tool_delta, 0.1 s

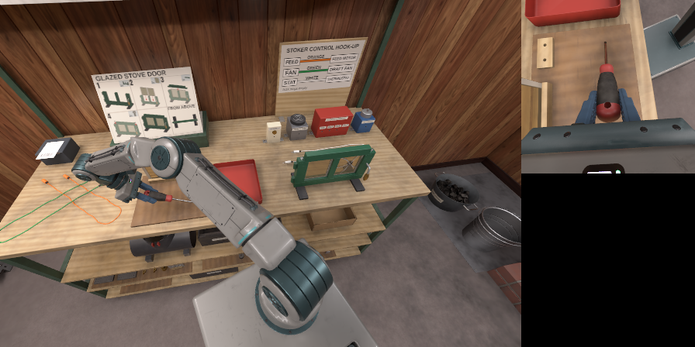R -412 682 460, 53 84 9, 15 1 -99, 32. Base. Head -28 50. Camera 778, 0 77 64, 100 0 0

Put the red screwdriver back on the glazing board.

R463500524500496500489 B500500500
